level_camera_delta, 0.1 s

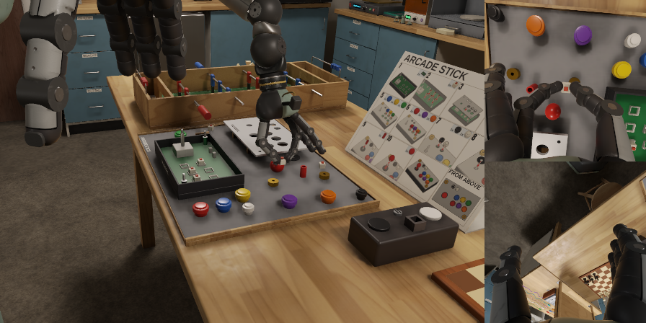R -93 90 310, 0 100 0, 23 0 97, 126, tips 0 -75 145, 23 74 147, 0 74 147, -23 74 147. L 99 422 904, 17 94 -28, -93 5 -37, 8, tips 0 15 145, 23 -86 141, 0 -11 146, -23 -88 141. Base. Camera 507, 1 44 90, 100 -2 0

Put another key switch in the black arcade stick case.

R500500500500500500500 L446500509500501500492t500491497i500506503m500515494r500504502 B500500500
